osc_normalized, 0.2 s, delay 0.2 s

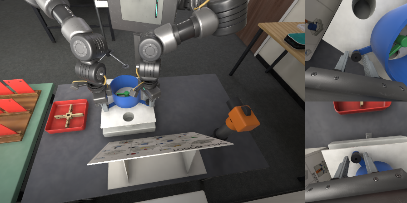R 583 -76 127, 0 0 -100, -90 -44 0, 40. L 521 114 127, -1 0 -100, -73 -68 0, 40. Base. Camera 906 170 667, -58 -5 -81, -16 99 5

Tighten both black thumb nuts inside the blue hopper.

[-0.001, 0.003, -0.003, -0.002, 0.003, 0.652, 0.27, 0.000, 0.000, 0.000, -0.003, 0.003, 0.659, 0.28, 0.000, 0.000, 0.000]
